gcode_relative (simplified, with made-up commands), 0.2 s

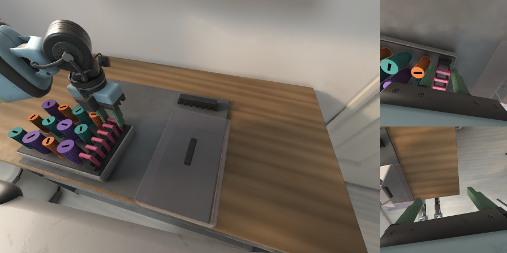R 411 -282 1083, 0 0 -100, 0 -100 0, 110. L 456 293 875, -1 0 -100, -7 -100 0, 39. Base. Head 11 52. Camera 213 15 1219, 60 12 -79, 20 -98 0

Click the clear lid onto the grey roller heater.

T2 G91 G1 X-2.1 Y-4.8 Z23.2 A0.0 B0.0 C0.0 S50.3
